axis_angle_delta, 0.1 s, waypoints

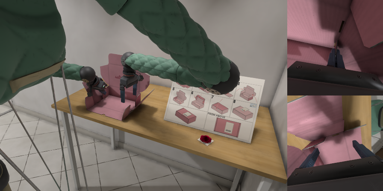R 597 -84 88, -3 0 -100, -100 7 3, 108. L 646 129 45, 63 0 -78, 0 100 0, 2. Base. Camera -229 -554 562, 82 38 -44, 43 -90 3

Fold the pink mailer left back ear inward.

right position: 0.3 -1.0 1.1; rotation: 0.01 0.94 -0.35 3.3; gripper: 11.0
left position: 0.2 0.1 -0.7; rotation: -0.08 0.98 -0.19 0.9; gripper: 0.0
base: 0.0 0.0 0.0
